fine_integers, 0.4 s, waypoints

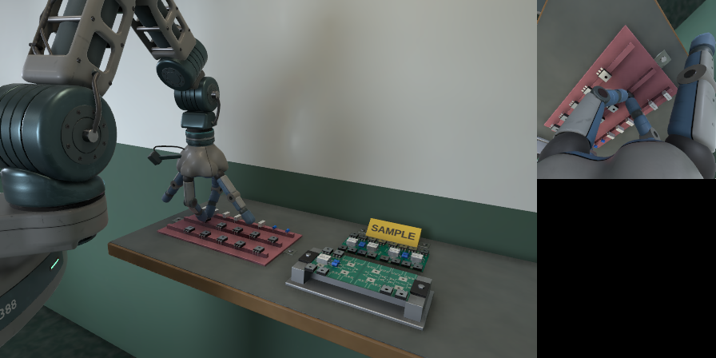R 367 376 41, 4 6 -100, 56 83 7, 1, tips 0 -10 158, 119 0 143, 0 11 158, -119 0 143. Base. Camera 455 -417 341, 6 96 -27, 100 -6 3
36710,37606,4105,9137,29852,1079,142,0,-989,15802,11912,0,14258,0,1054,15822,-11910,0,14259,0,0,0

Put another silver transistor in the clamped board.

39152,35090,7581,12425,28550,1047,0,0,-649,15642,11950,0,14246,0,597,15599,-11950,0,14247,27,0,1
